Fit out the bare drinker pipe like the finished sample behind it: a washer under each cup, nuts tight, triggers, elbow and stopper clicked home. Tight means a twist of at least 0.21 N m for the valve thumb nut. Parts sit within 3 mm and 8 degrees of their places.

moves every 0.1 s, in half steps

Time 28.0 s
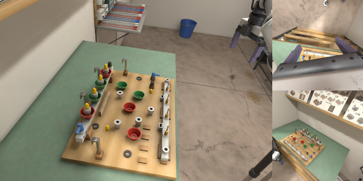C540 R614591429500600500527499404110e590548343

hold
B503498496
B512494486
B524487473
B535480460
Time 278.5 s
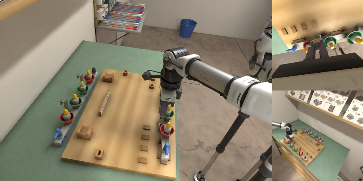C540 R535634381500600498514502599015e587561310

hold
hold
hold
hold
hold
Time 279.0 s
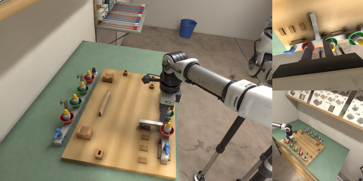C540 R535637381501600498514502599033e587562310

hold
hold
R494488499499500492500
R488480500498500482497
R475494503497500463500
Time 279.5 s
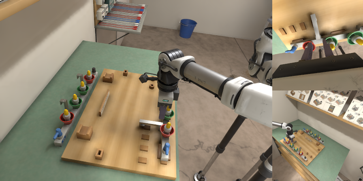C540 R534635381507600497514502599033e584561311

R465516506494500449500
R459534507494498437500
R459542507494498435500
R467544506494500449500e409542567
R477540503496500469500e441520551
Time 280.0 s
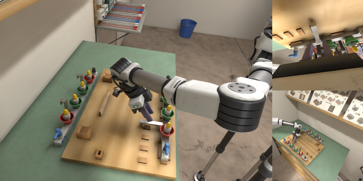C540 R524643383555583493514499599030e556570328

R490524501498500486500e472504527
Re491496511
hold
hold
R496506499
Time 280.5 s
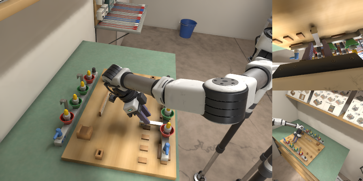C540 R523646383561579492514499599030e553570331

R494514499500502502500
R496522499
R500526500
R500526500
R500520500
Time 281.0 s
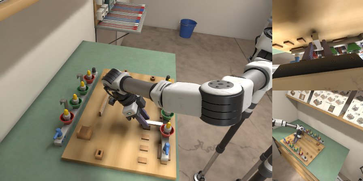C540 R522651383560580492514499599030e552573332

R500510500
hold
hold
R500500500500500500478
hold
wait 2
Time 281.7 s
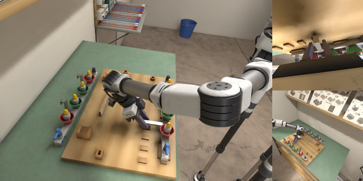C540 R522653383560580492514499599026e551573332

hold
hold
hold
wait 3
R500470500
R498438498500500502500
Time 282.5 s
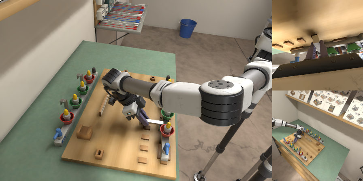C540 R522648383560580492515500599015e552572332

R485420488502500514500
R471420478504500529500
R454438464506500545500
R445460455509500556500
R440478452509500560500
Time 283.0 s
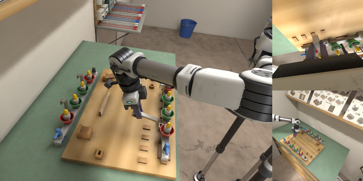C540 R512633374527596497515499599015e564558324

R438488452508498562500
R437494454508498562500e579510450
R438494452508500562500
R438494452508500562500
R440494452508500562500
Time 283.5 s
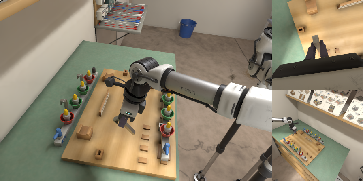C540 R495631362472596504514500599015e585560311

R440494452508500562500
R440494452508500562500
R442498452510500562500
R445504455509500560500
R456516464506500549500
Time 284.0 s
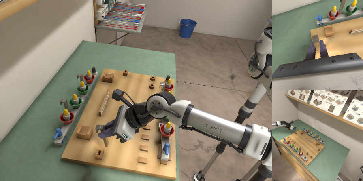C540 R480630350427567511514499599015e603578304

R469528476506498535500
R483522488504498519500
hold
hold
hold
